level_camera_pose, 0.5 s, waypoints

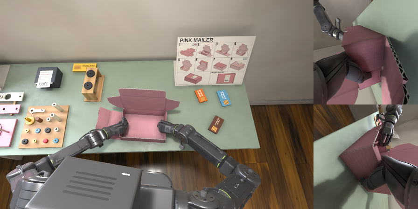R 47 1017 289, 3 90 44, -99 -2 11, 11, tips 12 30 102, 18 52 103, 3 55 103, -10 54 102, -23 55 92. L -185 997 316, 13 56 82, -99 3 13, 0, tips 13 -31 104, 19 -41 105, 4 -41 104, -11 -41 102, -23 -40 91. Base. Camera 1042, 0 92 39, 100 0 0
R512754322503590544401498511011t500500500i500500500m500500500r500500500l500500500 L454749329513556582401503513000t500500500i500500500m500500500r500500500l500500500 B500500500

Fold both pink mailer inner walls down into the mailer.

R513759322503590544401498511000t501511496i500494498m500498500r500498500l500497500 L454750329513556582401503514000t503482493i498507497m500507496r502504499
